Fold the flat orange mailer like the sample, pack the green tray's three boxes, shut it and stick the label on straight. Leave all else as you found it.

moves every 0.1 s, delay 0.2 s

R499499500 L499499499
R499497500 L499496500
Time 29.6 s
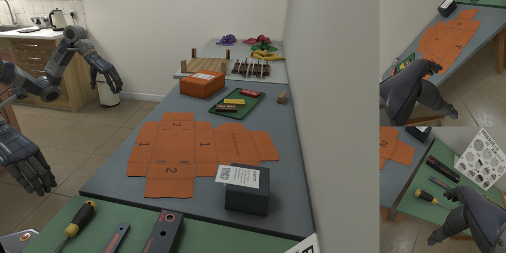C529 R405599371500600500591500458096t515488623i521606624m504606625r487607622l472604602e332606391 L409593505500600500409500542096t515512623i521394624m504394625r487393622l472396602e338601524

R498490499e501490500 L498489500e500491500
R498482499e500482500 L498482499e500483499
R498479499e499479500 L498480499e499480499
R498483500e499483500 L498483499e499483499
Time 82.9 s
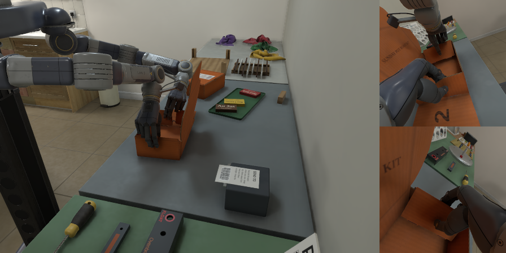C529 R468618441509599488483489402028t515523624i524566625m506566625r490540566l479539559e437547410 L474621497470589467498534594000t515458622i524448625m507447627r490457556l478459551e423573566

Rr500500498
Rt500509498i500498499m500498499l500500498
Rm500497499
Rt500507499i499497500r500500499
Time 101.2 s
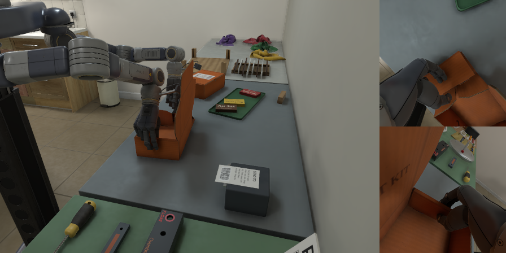C529 R468621440509599492480494402004t515539622i524558624m506558624r490544555l478541551e437539410 L481619509484560421489420441032t515478624i523431625m507430625r490460566l479461559e418575570

L503505510512500498500i501496500
L502505507511500498500
L501507506510500498500i499500500
L500509503509500498500
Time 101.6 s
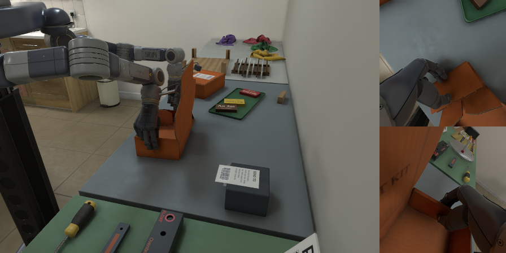C529 R468621440509599492480494402004t515539622i524558624m506558624r490544555l478541551e437540410 L483623515487573433486431429035t515478624i524427625m507428625r490460566l479461559e419572571

L500510500507500498500i500501500
L500506497504500499500
L499503495
L498502491
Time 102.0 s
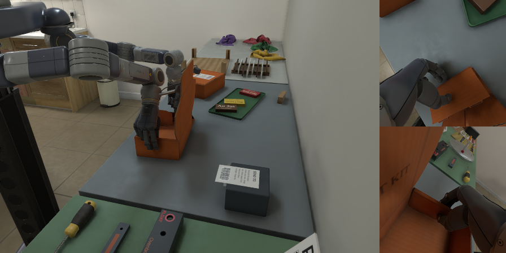C529 R468621440509599492480494402004t515539622i524558624m506558624r490544555l478541551e437540410 L483627517488579440484439422035t515478624i524428625m507429625r490460566l479461559e420571571

L497501489
L498497492494500502500t501502500m500499501
L499492496488500503500m499499501
L499489498485500503500m499503500e492503507
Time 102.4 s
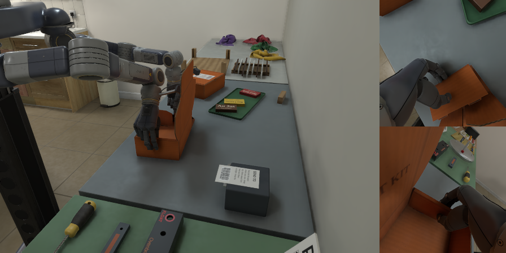C529 R468621440509599492480494402004t515539622i524558624m506558624r490544555l478541551e437540410 L483626515488579440485439422034t515477624i524428625m507427625r490460566l479461559e421572569

L499487498484500503500t500501500i499501500m499502499
L499486496484501503500t500494499i499503499m500505498r500500499l500500499
L498487494484501503500t500491498i499505499m500506498r500500497l500499498
L498486492483500504500t500491498m500507498l501500497
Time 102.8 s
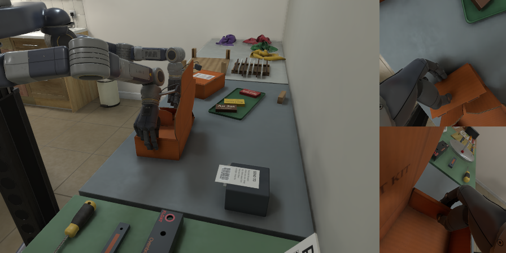C529 R468621440508599492480494402004t515539622i524558624m506558624r490544555l478541551e437539410 L483621515486565425488424436038t515478624i524426625m506424626r490460566l479461559e418573572

L497486489482500504500t500493499i499505500m500507499r500500497l501499497
L497486486482501504500t500495499i499504500r500500497
L496486483482501504500t500496499i500502500l500500498
L495489482482501504500t499511502i501495501m500497501r500500502l500500502
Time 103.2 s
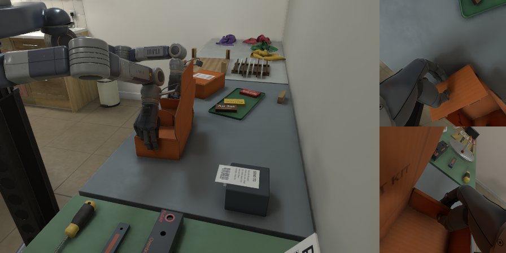C529 R468621440509599492480494402004t515539622i524558624m506558624r490544555l478541551e437539410 L483614514484545412492411456022t516468622i523432624m506430624r490460563l479460556e415576573

L495491482484501503500i501492502m500496502r500501503l500500502
L495494482487501503500i501490502m500494502l500500502
L495498482490500502500t500504501i501490503m500494503r500500502l500500502e499509495
L495502482496500500500i501489502e499505497
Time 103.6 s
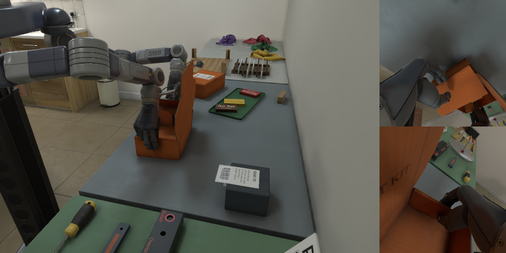C529 R468621440509599492480494402004t515539622i524558624m506558624r490544555l478541551e437539410 L481608507481522404495402478028t515476624i523434624m506432624r490461564l479460557e414581570

L496505484502500498500i501488502m500494502
L497503486508500496500i500500499r500499501
L497501489512500495500i500504500l500501501
L498500493509499497500
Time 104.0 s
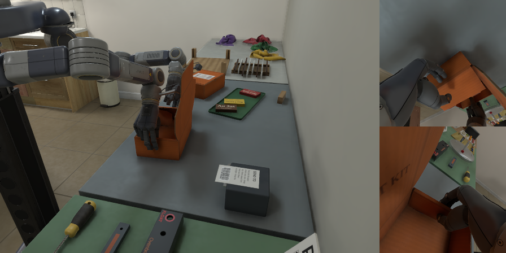C529 R468621440509599492480494402004t515539623i524558624m506558624r490544555l478541551e437539410 L480609500481520404494402480038t515478625i524423626m506427626r490460565l479460559e414584569

Li500503500
L500500498500500500500m500500501
hold
R498508500503500499500t501509496i499495498m500495498 L500499498502500499500m501501500
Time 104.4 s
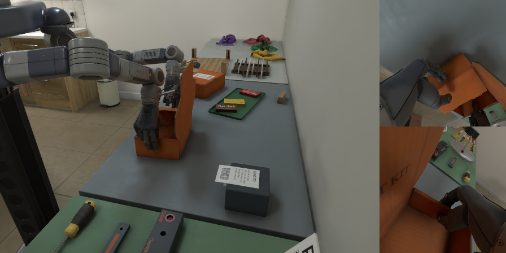C529 R468621440509599492480494402004t515539622i524558624m506558624r490544555l478541551e437539410 L479610498483531406491405470036t515478625i524428626m506426626r490460566l478461560e415582570

R498501500514499497500t500503499i500498499m500498499e495492474 L499499494514500495500
R498493499525498495500t500499500i500501500m500501500 L497499490526500491500m501501499
R497489498529498493500t500498500i500502500m500502500 L495499488531499489500m500501500e520468497
R497489498528498493500t500497500i500502500m500502500 L494499488530498488500
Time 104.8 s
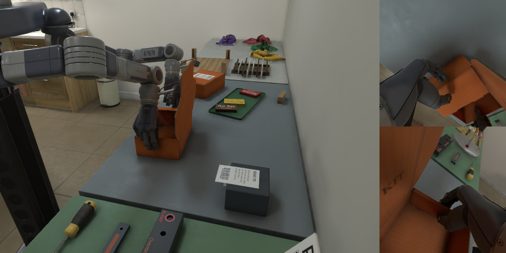C529 R468620440511599506481508402006t516538622i524559625m506559624r490544556l478541551e436538405 L479611498485545412487411457035t515478625i524429626m507427625r490460566l478461560e416580570

R497492499524497494500t500496500i500502499m500502499e478500453 L494501490529498489500
R498496499521497495500t500487502i500510500m500510500r500500503l500499501e478506459 L495503491528497491500
R499497498520498496500t500487502i499511500m500511500r500498506l501498505e478509464 L497505491526497493500i499501500m499501500
R499498497519498497500t500489501i499510500m500510500r500496505l501499504 L498507492523497495500m499501500
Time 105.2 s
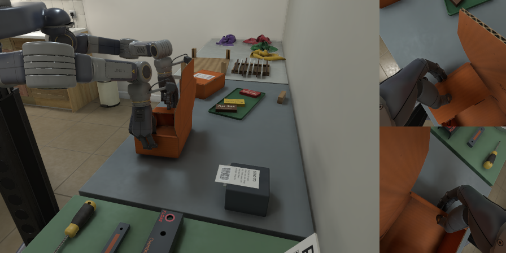C529 R467616440518588544487546412015t515534623i524565625m506565625r490544556l478541551e427535381 L478612495497581441476442422035t515478625i524428626m507427626r490460566l478461560e425566567

R498498496518498497500r500498505l501499503 L499507494522497495500
R497499495517498496500i500499500m500499500r500500502l500500502 L498507495520498495500
R498500494516498496500r500500502 L498507496519498496500e514492467
R498500495515498497500t500499500m500497500r500500502l500500502 L499507497517498496500e512493467
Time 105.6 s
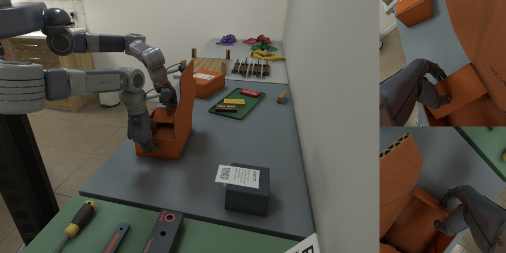C529 R467614440520571568493570429039t515522624i523576625m506576625r490540562l479540555e417540366 L478615493506596473477475406035t515478625i523428626m506428626r490460566l478461560e436559553

R499500497509499498500r500500502 L499505498510498497500
R499500500i500499500r500500502l501500502 L499502500503499499500i500501499
Lt501500499m501500499
hold
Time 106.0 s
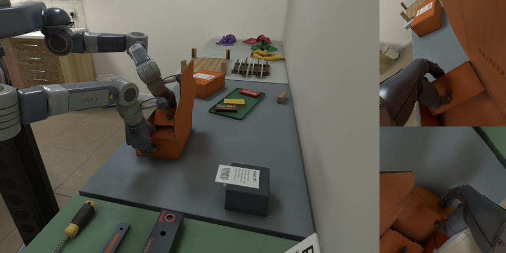C529 R467614439521557579497582442037t515521624i524573625m506573625r490541564l478539558e408548356 L478617492511599493479495402035t515478625i523428626m506428626r490460566l478461560e440556541

Rl500500501
hold
Li501501500
R498500501
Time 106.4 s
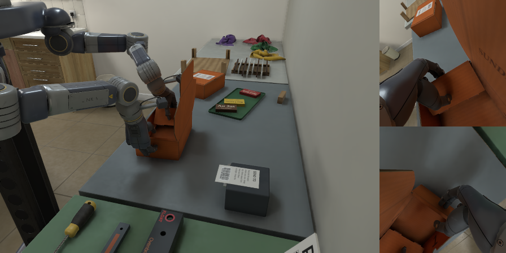C529 R467614439521557579497581442037t515521624i524573625m506573625r490541566l478539559e408548356 L478617493511599492479495402036t515479624i523428625m507428625r490460566l478461560e440556541

Lt500498501
Li500501501
Rm500499501
Lr499501500
Li499502500m499501500
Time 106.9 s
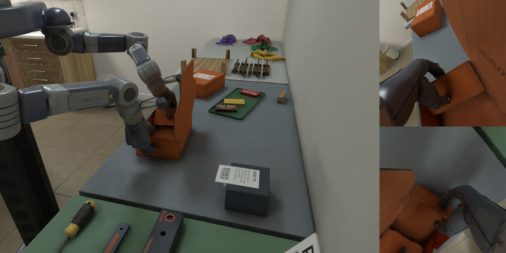C529 R466614439521557579497581442037t515521624i524573625m506573625r490541566l478539559e408548356 L478617493511599492479495402035t515478624i524428625m507428625r490460566l478461560e440556541

L499501501502500500500m499504501
L499501502503500500500
L499500502504499499500m500505500r501499500
L499500502504499499500t500491498i500506498m500502498l501500499e502494494
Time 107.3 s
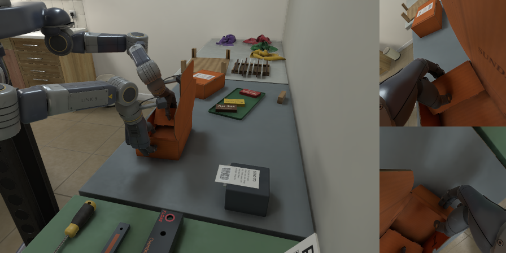C529 R466614439521558579497581442036t515521624i524573625m506573626r490541566l478539559e407548356 L478618493511599494479496402034t515478625i524429626m506429626r489460566l478461560e440556541

L499500502504499500500i500505499r500499498
L499500503504499500500t500490498i500506499m500503499l501499498e503491491
L498500502504500499500m500504499r500500497e502491493
R499499500m500500499 L499500502504500499500i499505499l500499498e502492492
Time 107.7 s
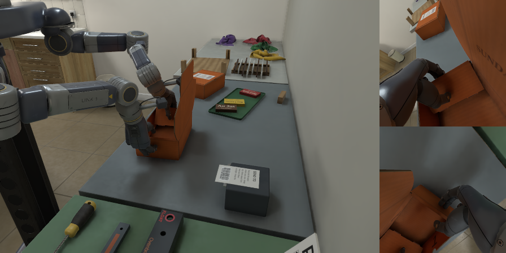C529 R466614439521557579497581442036t515521624i524573625m506572626r490541566l478539559e408548356 L478618494511599500480502402028t515474624i524432625m506431624r490459565l479461559e441555538

L499500503504499499500t501493499i499505499m500504499e502493492
L499500503504499500500t501491498i499506499e502492491
L499499502503500500500t501490498m500504499r500500499l500500499
Lt501489498i500506499m500504499
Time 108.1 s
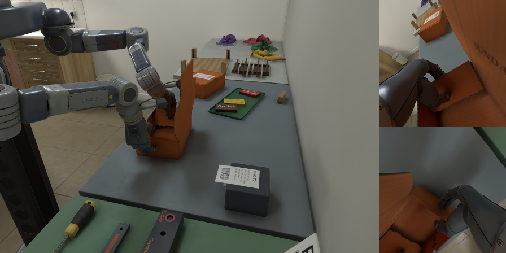C529 R466614439521557579497581442036t515521624i524573625m506572625r490541566l478539559e408548356 L478618495512599506481508402023t515472624i523434625m506434624r490460563l479460557e442551535

Lt501490497i499507498m500505498r500499499
Lt501489497i499508498m500506498r500499499
Lt501488496i499509497m500507498l501500499
Lt501487496i499510497
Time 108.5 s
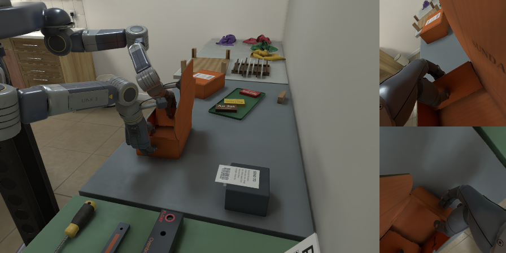C529 R466614439521557579497581442036t515521624i524573625m506572625r490541566l478539559e407548356 L478618495512599508481510402017t516468623i523436625m506435624r490459562l478460556e442549534

L499500501t501485496m499507498r500500499
L498500502t501484495i499510497
Lt501482494i499510497m499508497
L499500501t501481494i498511497l500499499
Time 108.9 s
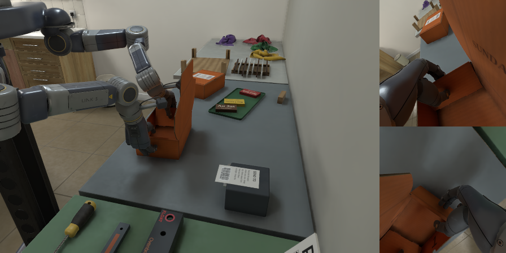C529 R466614439521557579497581442036t515521624i524573625m506572625r490541566l478539559e407548356 L478618495512599508481510402016t516468623i523437625m506437624r490459561l479460555e442549534

Lt501480493i498512497m500509497r499500499
Lt502479492i498512496
Lt502477492i498514496m500510496l500500499
L499503500503499499500t502476491i498514495m500511496r500499498
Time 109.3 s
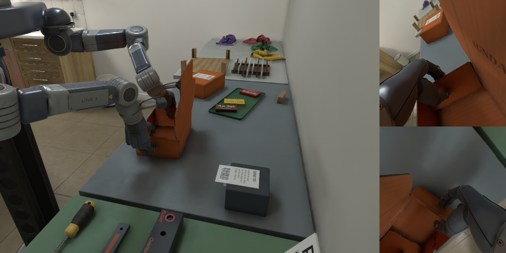C529 R466614439521557579497581442036t515521624i524573625m506572625r490541566l478539559e407548356 L478618495512599508481510402015t515467624i523438625m506438624r490459560l479459554e442549534

L499506499506499499500t502475490m500511495l500500498e502499485
L499508499508499499500t502476490r500499498l500499498e502496481
L499510499508499498500t502479492i499512496m499509496r500499498e502500479
L499513499507500499500t502481493r500499498l500499499e501505482
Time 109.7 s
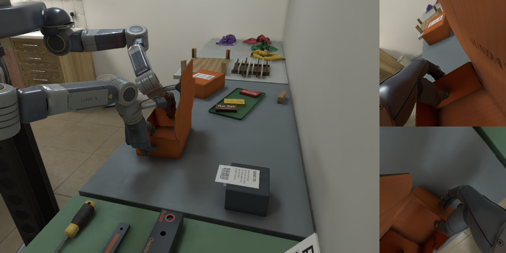C529 R466614439521557579497581442036t515521624i524573625m506572625r490541566l478539559e407548356 L478618496513598514482516403013t515466623i523439625m507438624r490458558l478459553e443549531

L498515498507500499500i499510497m499507498
L498517497507499498500t502483494l500500499
L498519497506499498500i498508497
L498519497503500499500t502486495i498509497m500507498
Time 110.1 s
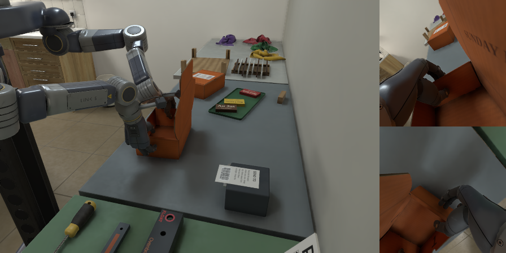C529 R466614439521557579497581442036t515521624i524573625m506572625r490541566l478539559e408548356 L478619496515595527484529406009t515463623i524440625m506440623r490456557l478458552e444548524

hold
Lt501488496
Lr500501499
Rt500502500i500498500m500497500 L498515499t501491497i499508498m499506498
R499497502496501501500t500503500i500499500m500499500 L498510501494501499500t500497499i500503499m500502499r500501500
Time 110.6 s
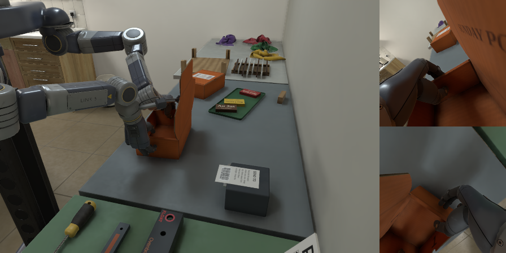C529 R466614439521557579497581442036t515521624i524573625m506572625r490541566l478539559e408548356 L478620496515593533485535408005t516460622i523440625m506439624r490456557l478458551e444550519

R496493503491501502500t501516497i499493499m500493498r500500498l501500499 L497503503489501500500t500501500i500499500m500499500r500500501
R494488502486501503500t500501500i500499500m500500501r500500501l501500500 L497491505485500501500t500502500i500498500m500498500r500500501
R492483500483501503500t501514497i499493499m500493498r500500499l500500499e518467520 L496477508483500502500t500504500i499498500m500498500e496468533
R489478495480499503500t499494502i501501501m500501501r500500501l500500501e515463522 L495462511482501502500t500504500i500496500m500496500e492457541
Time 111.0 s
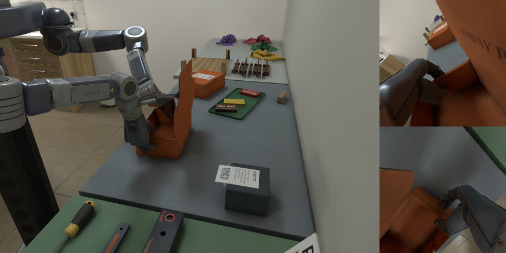C529 R465612439521565573495576435024t516529623i523569625m506568624r490541565l479539559e410545358 L478620496513596523483525405008t516461622i524438625m506438625r490456557l478458551e444549523

R487476489480495502500t500506499i500497500m500497499r500500499l500500499e510466519 L493457514483502503500t500515501i500489500m500489500r500502503l500501501e486466546
R488481486487484497500t499492502i501502501m500503502r500500501l500500501e496485501 L492468518493501502500t499523502i500481500m500481500r500501503l501502505e488471529
R489488485494473494500m500502501e482506481 L492482522504499501500t499528502i500477500m500477501r500502506l501501504e492475509
R490493482498468493500e474518472 L493490523509499501500t499521501r500500504l501501503e495484503
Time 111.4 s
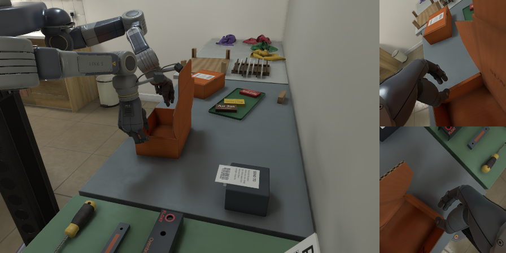C529 R461604435516583553498554416021t515531623i523567625m506566624r490541565l479539559e415530366 L476605500510599499481501402024t516470623i524431625m506431625r490457559l478459551e440535541

R491493481500467492500i500501500e469521470 L493492525510499500500l501502503e495489505
R493492482499468492500 L494493530509498500500t500505500r500500502l501502503
R495492484497471493500 L497495536507498500500
R497493489495477494500 L502498545
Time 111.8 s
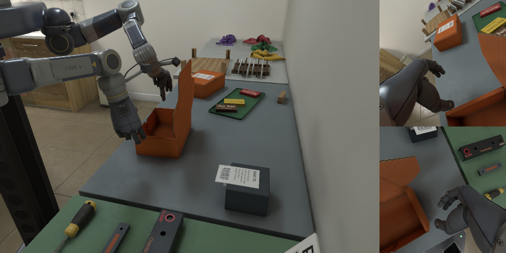C529 R457600427499584554543549424028t515525624i524568626m506569625r490541566l478539560e405535356 L472600511509599511483513402068t515494625i524411625m506411626r490458563l479461556e436526545

R499494493493484495500 L507500553500500501500r500501501l500499501
R500495493492487495500e496501498 L510502557498500502500e477508545
R500496492492487495500e496508497 L511503557497500502500r500501501e476520546
R501496492492487495500e496506497 L511503557497500501500r500501501l500500501e474523542
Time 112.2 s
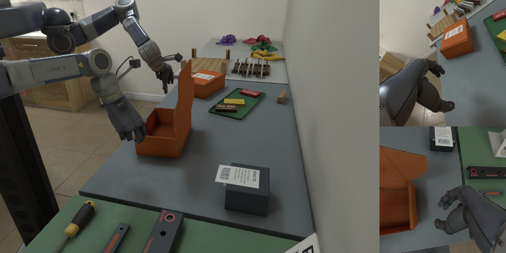C529 R456597421491589545569538439028t515525624i524568625m506569625r490541566l478539560e397535351 L474599532508599515484516403070t515496625i524411625m506411626r490459565l479462558e430524557

R501495492492487495500 L511502557498500501500l500500501e474518534
R501495491492487495500 L511503556498499501500e475512527
R502495490492487495500 L511503556497499501500
R502495490493487495500 L511502556497500501500
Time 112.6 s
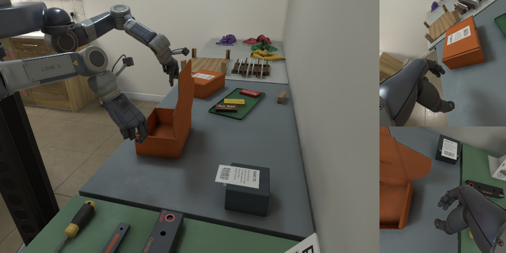C529 R457596417490594532583526451028t515525624i524568625m506569625r490541566l478539560e394537349 L479601558505599511484511402070t515496625i524411625m506411626r490460566l478461559e418532575

R502495491493487495500 L511502556498500501500
R502495491492488495500e494502497 L511502556498500500500
R502495490492488495500e494510496 L511503556497500500500
R501496490492487496500e493509496 L511502556498500501500
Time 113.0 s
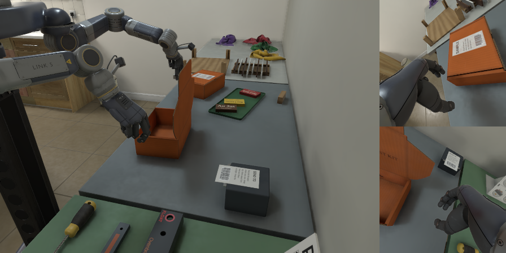C529 R458594412492598519593514466028t515525624i524568625m506569625r490541566l478539560e390535348 L484602583502600506484506401070t515496625i524411625m506411626r490460566l478461560e409536583

R501496491492487496500 L511502555498500501500
R501496491493489495500 L510502549498500501500
R501497492494490496500 L509502541498499500500
R500498494496493497500 L507501529499499500500
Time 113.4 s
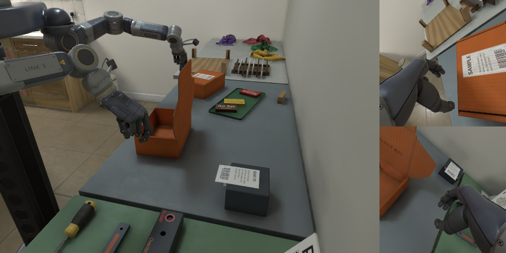C529 R459592408497600506599504483028t515525624i524568625m506569625r490541566l478539560e387538346 L489604608500600502484502401070t515496625i524411625m506411626r490460566l478461560e405539586

R500498496498496498500 L504500518500500500500
R499499498499498499500 L503500507
L501499501
R499500499
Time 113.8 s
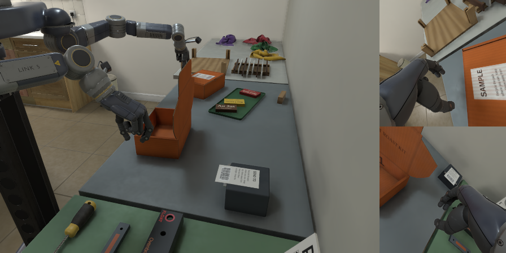C529 R460591406500600500600500493028t515525624i524568625m506569625r490541566l478539560e384537345 L491605620499600500485500401070t515496625i524411625m506411626r490460566l478461560e408543585

R499500499500500500500
hold
hold
R499499499
L499499498
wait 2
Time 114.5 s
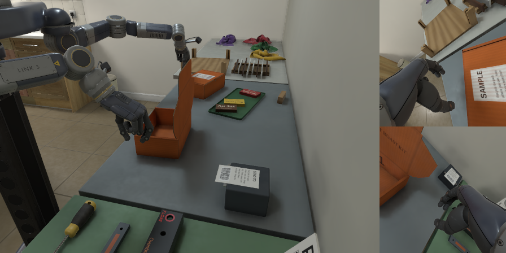C529 R460591405500600500600500493028t515525624i524568625m506569625r490541566l478539560e384537345 L491604620500600500485500401070t515496625i524411625m506411626r490460566l478461560e408544585

hold
B500502498
B502509489
B504521477
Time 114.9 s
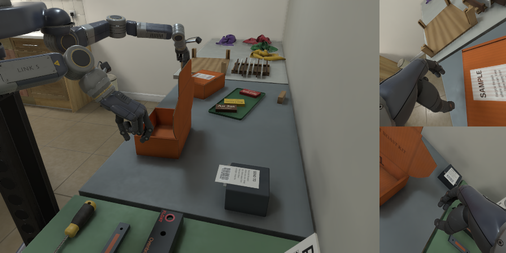C529 R460591405500600500600500493028t515525624i524568625m506569625r490541566l478539560e384537345 L491604620500600500485500401070t515496625i524411625m506411626r490460566l478461560e408544585

L500501501 B506532464
R500499504 B508541454
B510549445
B511555438
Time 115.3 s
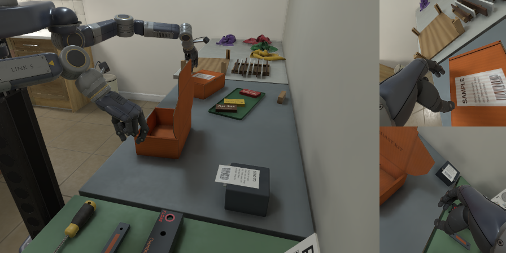C529 R457591405500600500599500485028t515525624i524568625m506569625r490541566l478539560e377537351 L506604616500600501476501403070t515496625i524411625m506411626r490460566l478461560e418544588

B512558434
B513559433
B513558434
B512555437
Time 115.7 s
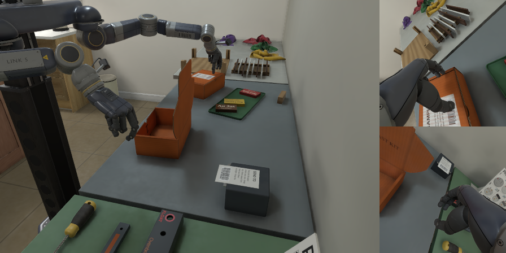C529 R450591410500600500594499466028t515525624i524568625m506569625r490541566l478539560e362538370 L539604607500600500458500409070t515496625i524411625m506411626r490460566l478461560e446544596

B510549443
B509542451
B507534462
L497497499500500500500 B504524473
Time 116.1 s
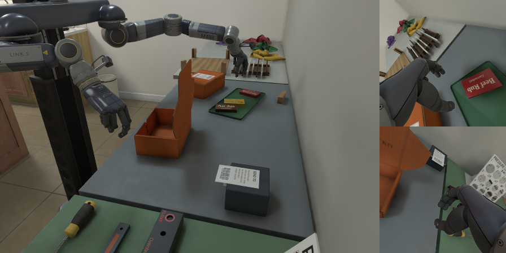C529 R445591415500600499586500449028t515525624i524568625m506569625r490541566l478539560e350538392 L569605592500600500442500419070t515496625i524411625m506411626r490460566l478461560e476544598

B502512486
L497497499
hold
hold
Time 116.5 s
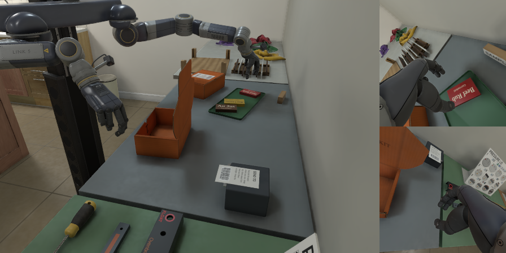C529 R443591417500600499582500443028t515525624i524568625m506569625r490541566l478539560e345538403 L579605585499600500436500423070t515496625i524411625m506411626r490460566l478461560e490543597

hold
hold
hold
hold
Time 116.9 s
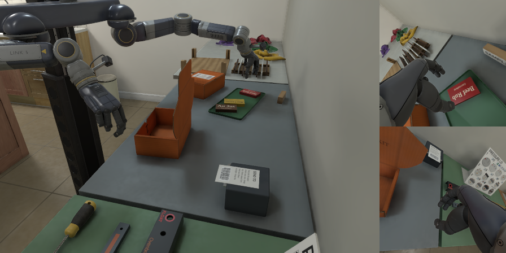C529 R442591416500600500582500443028t515525624i524568625m506569625r490541566l478539560e346538403 L578604584500600500437500423070t515496625i524411625m506411626r490460566l478461560e489544596

hold
hold
L490499491500514500500
L482501482500529500500
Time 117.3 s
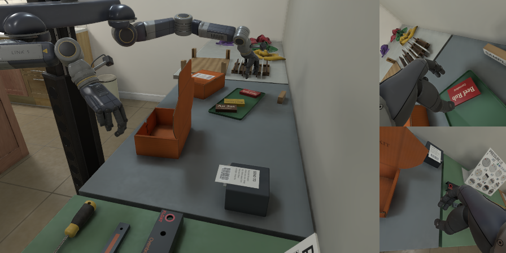C529 R442591416500600500582500443028t515525624i524568625m506569625r490541566l478539560e346537403 L579604585500600500437500423070t515496625i524411625m506411626r490460566l478461560e489544597

L479500479500533500500e479496531
L479500478499533500500e481498526
L479501478499533500500e481503524
L480501478499534500500e483505520
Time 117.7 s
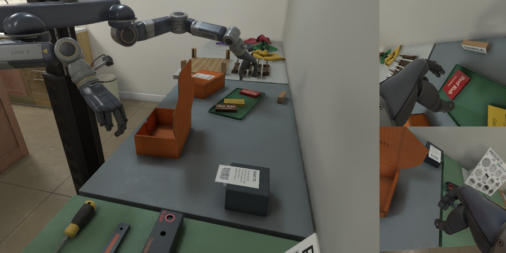C529 R442591416500600500582500443028t515525624i524568625m506569625r490541566l478539560e346538403 L572605577500600501411500454070t515496625i524411625m506411626r490460566l478461560e483542606

L480501478500534500500
L480500479500533500500
L479500479499533500500
L479501479499533500500e492513508
